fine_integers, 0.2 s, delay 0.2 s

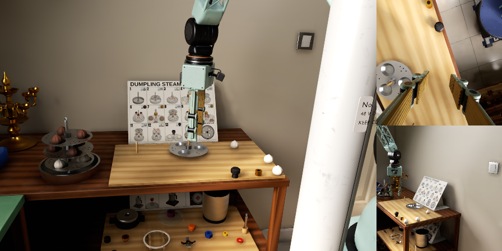R 739 199 174, 1 2 -100, -89 46 0, 54. Camera -272 401 546, 93 -16 -32, -16 -99 3
73941,19886,17408,-16170,26743,135,5441

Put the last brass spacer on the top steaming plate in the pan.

72187,10355,15281,-16132,26951,-33,5440
